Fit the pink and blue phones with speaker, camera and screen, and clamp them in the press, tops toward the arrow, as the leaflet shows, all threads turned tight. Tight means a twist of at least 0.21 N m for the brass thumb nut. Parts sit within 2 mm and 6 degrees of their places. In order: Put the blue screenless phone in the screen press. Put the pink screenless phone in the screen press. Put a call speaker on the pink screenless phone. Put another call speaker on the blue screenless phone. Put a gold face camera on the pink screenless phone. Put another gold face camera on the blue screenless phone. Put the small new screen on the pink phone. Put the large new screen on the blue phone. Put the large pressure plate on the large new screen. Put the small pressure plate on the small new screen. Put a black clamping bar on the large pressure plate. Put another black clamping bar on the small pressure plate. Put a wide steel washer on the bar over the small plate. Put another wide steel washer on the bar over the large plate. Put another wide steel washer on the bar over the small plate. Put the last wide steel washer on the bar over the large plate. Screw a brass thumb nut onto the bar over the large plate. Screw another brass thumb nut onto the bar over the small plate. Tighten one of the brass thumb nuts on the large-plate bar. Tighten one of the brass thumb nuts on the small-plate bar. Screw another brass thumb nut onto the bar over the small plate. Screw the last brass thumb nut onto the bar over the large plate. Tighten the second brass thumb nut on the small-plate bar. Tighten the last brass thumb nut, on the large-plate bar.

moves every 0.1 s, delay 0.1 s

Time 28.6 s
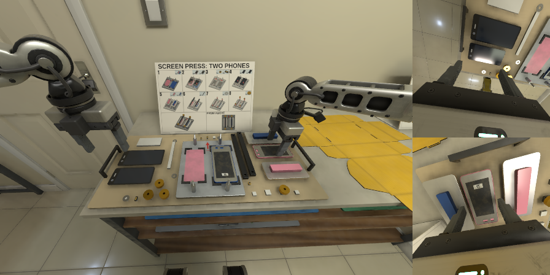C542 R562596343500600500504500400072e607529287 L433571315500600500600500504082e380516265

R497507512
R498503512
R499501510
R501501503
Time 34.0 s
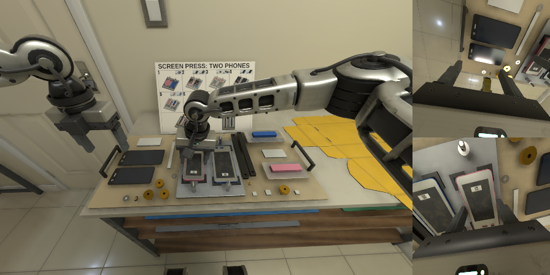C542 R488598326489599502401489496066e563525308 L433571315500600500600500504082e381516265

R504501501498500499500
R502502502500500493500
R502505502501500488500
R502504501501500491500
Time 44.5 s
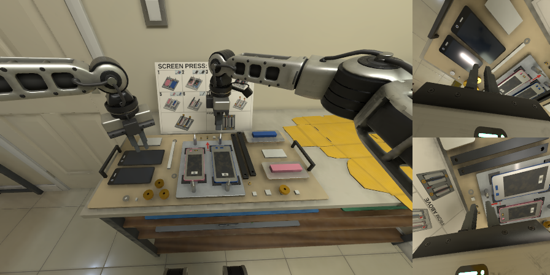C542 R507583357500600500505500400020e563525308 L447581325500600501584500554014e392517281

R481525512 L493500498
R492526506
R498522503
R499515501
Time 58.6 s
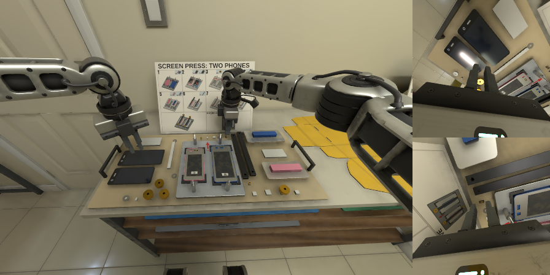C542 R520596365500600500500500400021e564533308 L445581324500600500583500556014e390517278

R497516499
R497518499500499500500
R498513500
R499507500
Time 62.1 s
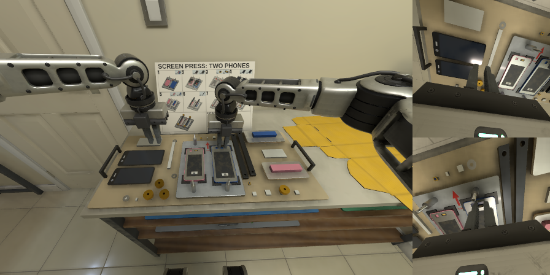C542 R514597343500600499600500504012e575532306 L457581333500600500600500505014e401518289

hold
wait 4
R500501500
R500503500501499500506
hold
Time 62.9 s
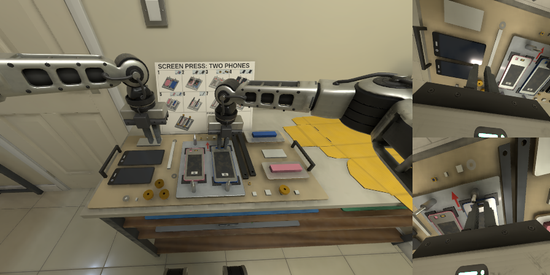C542 R514598343500600500600500504013e575532306 L457581333500600500600500505014e401518289

R500501499500500500500
hold
hold
hold
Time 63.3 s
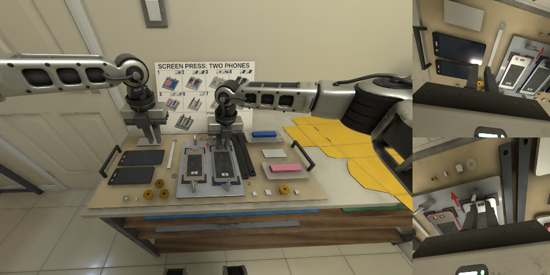C542 R514598343500600500600500504018e575533306 L457581333500600500600500505014e401518289

R500499500500500500492
hold
hold
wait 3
R500490500
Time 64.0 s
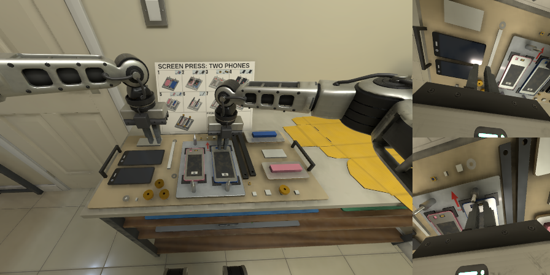C542 R514598343500600500600500504010e575533306 L457581333500600500600500504014e401518289

R501479499500500500505 L502500501
R504467492 L510500507
R510463482 L520501515e521497513
R518473467 L533502524
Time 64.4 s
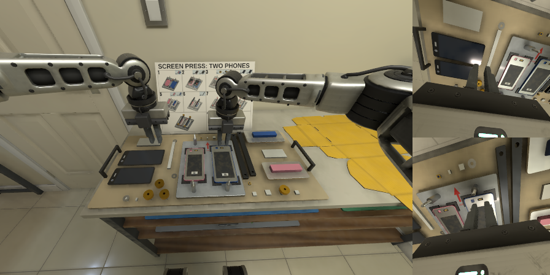C542 R514590342500600500600500504015e577529305 L458581335500600500600500505014e402518290

R524489455 L543502532
R527498449 L549503537
R527501449 L550503538
R524509455e529499480 L547508535
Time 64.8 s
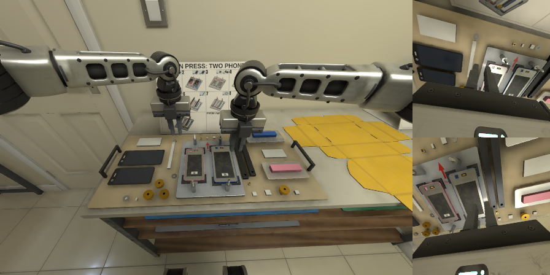C542 R524583324500600501600500504015e591525299 L475582347500600499600500505014e421520300

R519517464e522504484 L541515531
R512524477 L527524521
R505527488 L514529511
R501522496 L504526505
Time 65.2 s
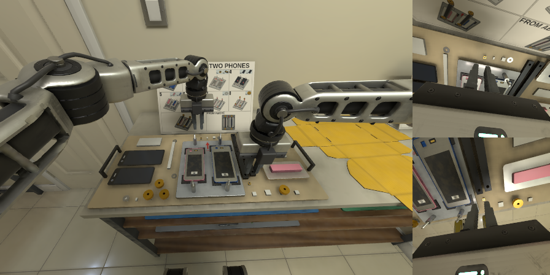C542 R532589309500600501600500504015e602527292 L492588360500600499600500505014e446527305

R500515499 L501518502
R500508500 L500509501
hold
hold
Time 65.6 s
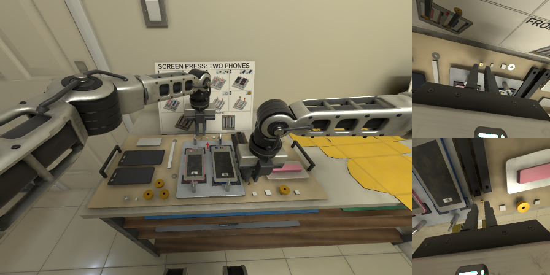C542 R532596308500600500600500504015e602530292 L493596361500600499600500504014e449532305

hold
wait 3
L500506499
L501512498
L501513498
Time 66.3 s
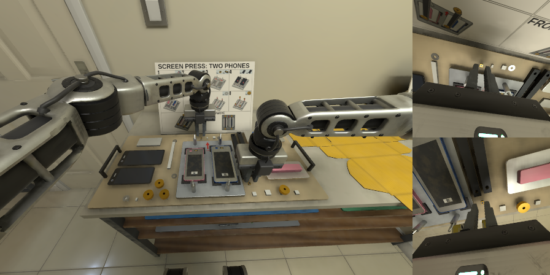C542 R532596308500600500600500504015e602530292 L493598361500600500600500505014e449532305

L500510498
L500506499
hold
hold
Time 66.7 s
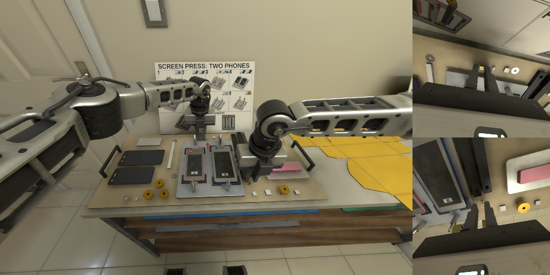C542 R532596308500600500600500504015e602530292 L493601360500600500600500505014e448535305

hold
L500499500500500500493
hold
L500500500
hold
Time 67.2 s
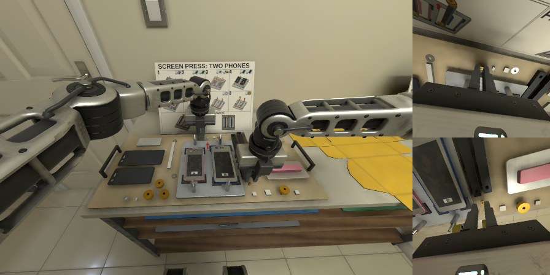C542 R532596308500600500600500504015e602530292 L493601360500600500600500505007e448534305

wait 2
L500489500
L500477499
L498464496
L495459489
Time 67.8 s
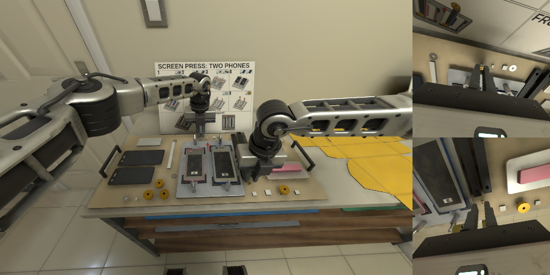C542 R532596308500600500600500504015e602530292 L493597360500600500600500505007e448532305

L489467476
L483482463e455476493
L481500459
L484516463
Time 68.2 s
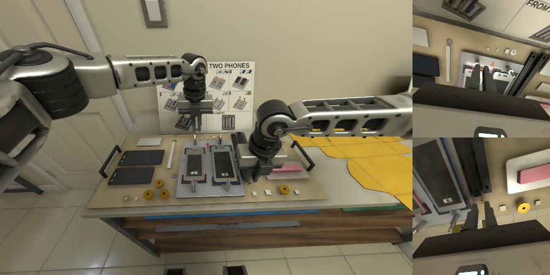C542 R532596308500600500600500504015e602530292 L489583351500600501600500504007e435521303

L489526475
L494530487
L498526496
L500519499
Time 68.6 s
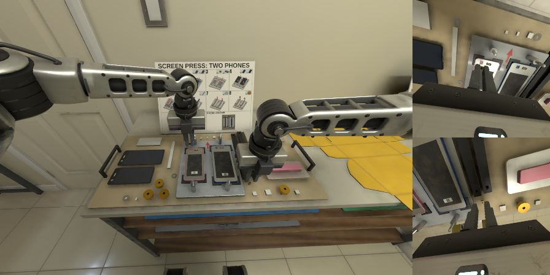C542 R532596308500600500600500504015e602530292 L484592339500600500600500505007e424522301

L501510500
hold
hold
hold
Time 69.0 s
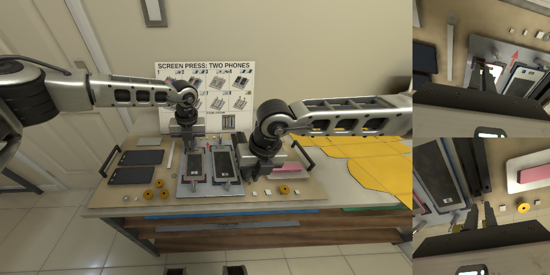C542 R532596308500600500600500504015e602530292 L484597339500600500600500505007e425525302

hold
hold
hold
L500502500
L500503500500500500506
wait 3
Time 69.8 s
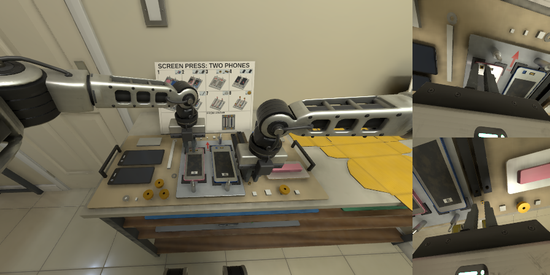C542 R532596308500600500600500504015e602530292 L484598339500600500600500505013e425526302

hold
hold
hold
hold
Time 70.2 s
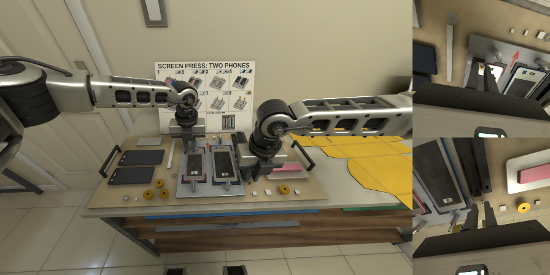C542 R532596308500600500600500504015e602530292 L484598339500600500600500505013e425526302

L500500500500500500494
hold
hold
hold
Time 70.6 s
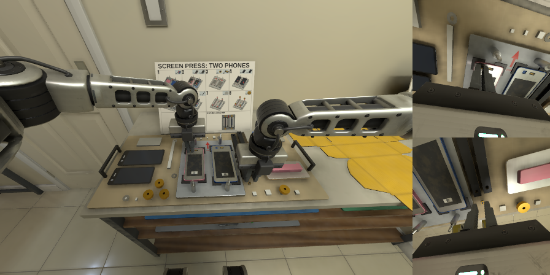C542 R532596308500600500600500504015e602530292 L484598339500600500600500505004e425526302

hold
hold
hold
R502506498
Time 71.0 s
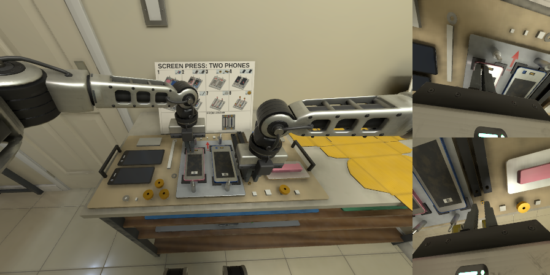C542 R532596308500600500600500504015e602530292 L484598339500600500600500505004e425526302

R503512497
R502513498
R501509499
R500505499
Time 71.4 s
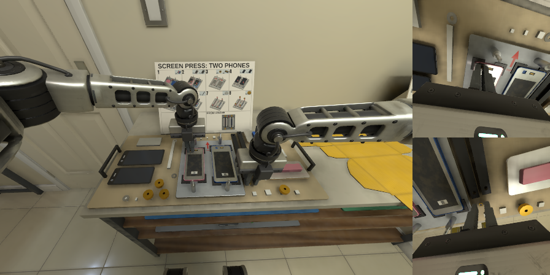C542 R533600307500600500600500504015e602532292 L484598339500600500600500505004e425526302

R500502500
hold
hold
R500500500500500500492
hold
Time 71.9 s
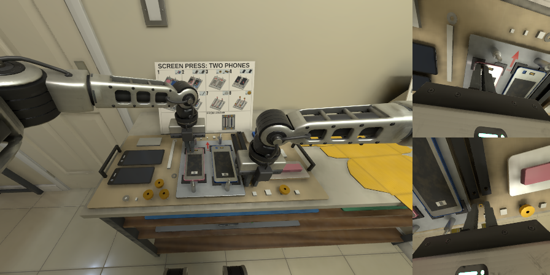C542 R533601307500600500600500504015e602533292 L484598339500600500600500505004e425526302

hold
hold
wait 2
R500488500 L500489500
R499474501 L499477500500499500540
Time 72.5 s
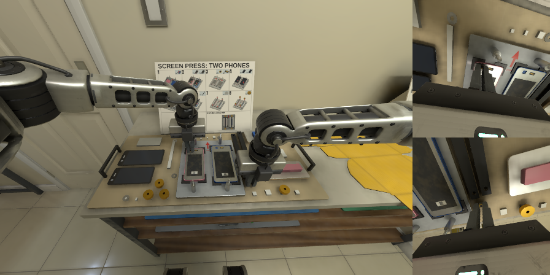C542 R533601307500600500600500504007e602533292 L484598339500600500600500505004e425526302

R495461507e495480502 L492466496500494500540
R490456516e489476506 L482464490500485500540
R479468531 L466475483500468500524
R469485545 L454489476500454500500e455485476
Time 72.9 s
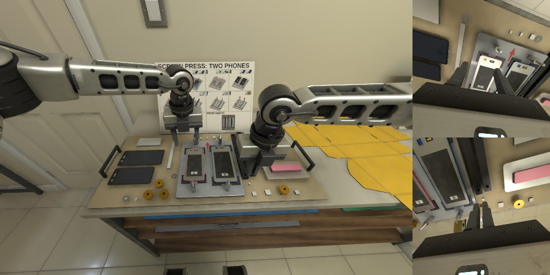C542 R531587311500600500600500504007e601526293 L480586337500600500599500515062e420519299

R464496552 L448498473499448500500e452489471
R465501552 L447499471499448500500e452493467
R468509548 L447500470499448500500e453498463
R472517542 L448502472500448500500e456502460
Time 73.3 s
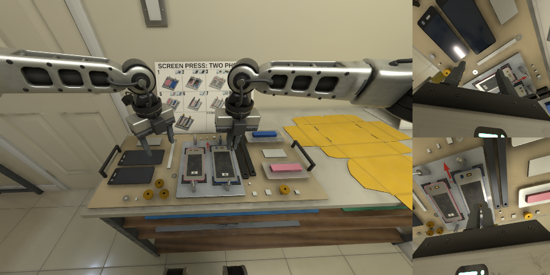C542 R517583331500600499600500504007e583524303 L460583326500600500565500576068e400514287

R482526527 L454509476500453500500e465506464
R493531513 L464516481499461500500e474508471
R499528505 L478524488499477500500
R500520502 L489528494
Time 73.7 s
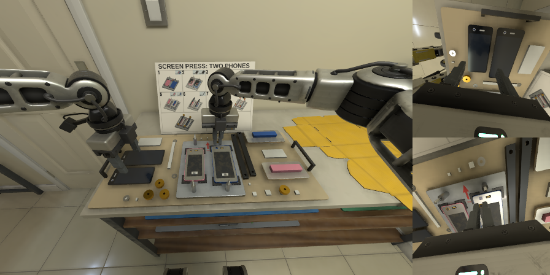C542 R509592343500600499600500504007e571530307 L441586316501600501502499600068e385516272

R500510500 L496524497
L499516499
L500508500
hold
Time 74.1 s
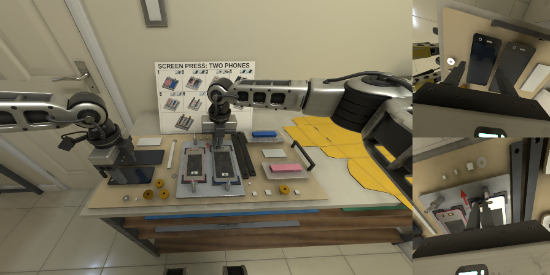C542 R509597343500600500600500504007e571532307 L438595314500600500495500600068e383520271

hold
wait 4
R500502500
R500503500
R500504500
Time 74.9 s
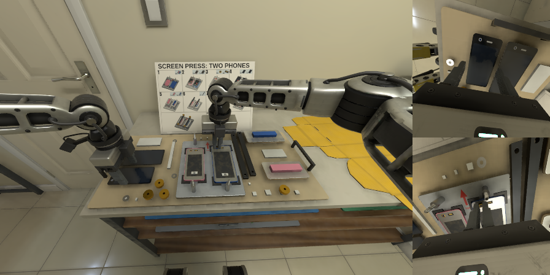C542 R509597343500600500600500504007e571532307 L438596314500600500496500600068e383520271

R500503500
R500502499
hold
R500501500
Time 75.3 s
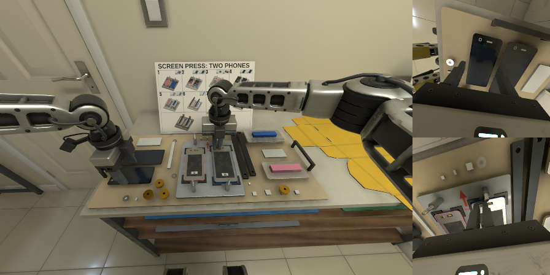C542 R509598343500600500600500504007e571533307 L438596314500600500496500600068e383520271

hold
R500501500 L500501500500500500460
L501507501500500500460
L501512501500500501460
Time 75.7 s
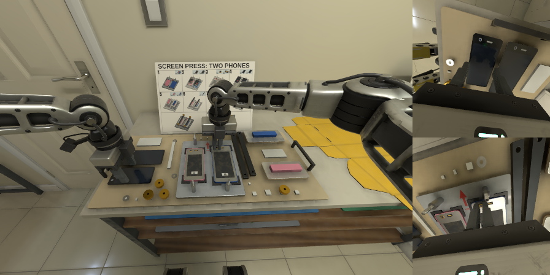C542 R509598343500600500600500504007e571533307 L438597314500600500496500600038e383520271

L501512500500500501484
L500508499500500500500
L500504496
L500501494
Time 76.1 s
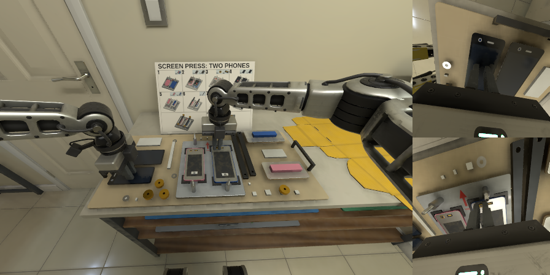C542 R509598343500600500600500504007e571533307 L438601314500600500496500600012e384522273

L500496494
L500492497500500500540
L501489500500500500540
L500489502500500500540
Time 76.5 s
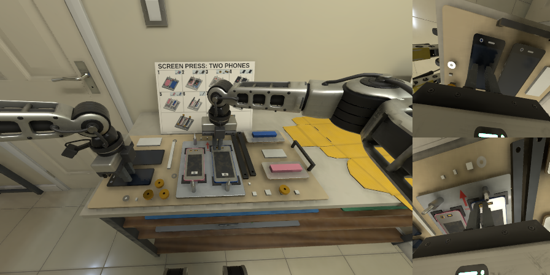C542 R509598343500600500600500504007e571533307 L438599312500600500496500600033e383522271

L500493502500500500521
hold
hold
L500500500
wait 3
L500506500
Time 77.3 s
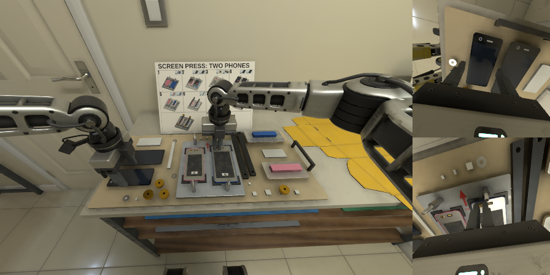C542 R509598343500600500600500504007e571533307 L438596313500600500496500600069e383521271

L500512500
L500513500
L500510500
L500505500
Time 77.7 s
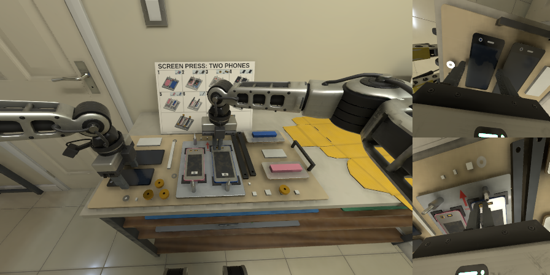C542 R509598343500600500600500504007e571533307 L438600312500600500496500600069e383522272

hold
hold
R500501500500500500506 L500500500500500500490
hold
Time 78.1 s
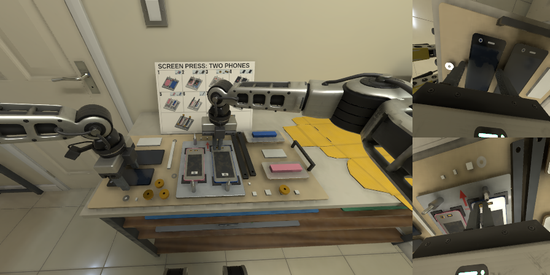C542 R509598343500600500600500504007e571533307 L438601312500600500496500600069e383523272

hold
hold
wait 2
R500490500 L500489500e499492497
R501479501500501500525 L501476501
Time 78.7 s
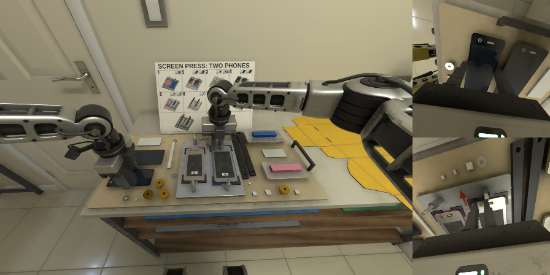C542 R509598343500600500600500504013e571533307 L438601312500600500496500600062e383523272

R508466503500505500500 L506462502500502500500
R518462507500512500500 L513457503500507500500
R533472513500528500500 L525467506500521500500
R546487518500542500500 L536483509499535500500e524487525
